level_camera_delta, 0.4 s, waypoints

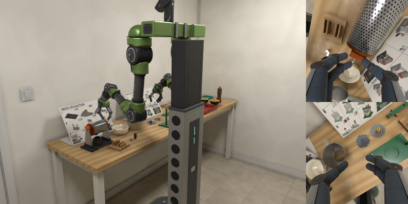R 12 512 2091, -24 91 34, 92 11 37, 41, tips 0 -30 145, 12 29 147, -12 29 147. L -360 568 1780, 6 100 1, -96 5 29, 27, tips 0 19 145, 12 -30 146, -12 -19 146. Base. Camera 1560, 0 24 97, 100 0 0

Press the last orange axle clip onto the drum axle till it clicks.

R500500500500500500501t500500500i500500500m500500500 L500499500500500500475t500482494i500518497m500515496 B500500500
